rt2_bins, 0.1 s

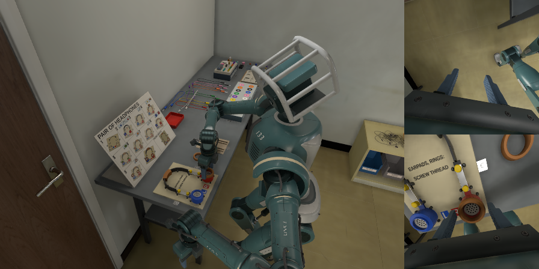R 326 -16 58, 0 0 -100, -25 -97 0, 69. L 304 400 66, 1 1 -100, -59 -81 -1, 57. Base. Camera 177 812 950, 16 -76 -62, -98 -20 0

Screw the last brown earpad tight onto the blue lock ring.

0 131 123 134 128 128 137 86 128 128 128 128 128 128 123 128 128 128
